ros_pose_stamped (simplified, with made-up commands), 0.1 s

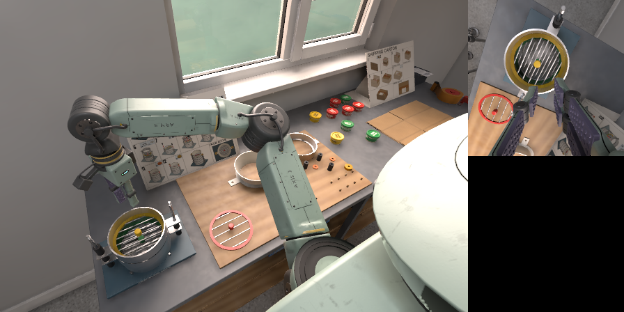R 644 268 230, 1 1 -100, 89 45 1, 25. Base. Camera 180 211 736, 64 -35 -69, -48 -88 0
pose: {position: {x: 0.6439, y: 0.2679, z: 0.2304}, orientation: {x: 0.525, y: 0.851, z: 0.006, w: 0.002}}
gripper: {position: 0.0247}
base: {forward: 0.0000, left: 0.0000, turn_left: 0.000}

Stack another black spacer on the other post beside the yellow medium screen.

pose: {position: {x: 0.6486, y: 0.2087, z: 0.2293}, orientation: {x: 0.537, y: 0.843, z: 0.001, w: 0.001}}
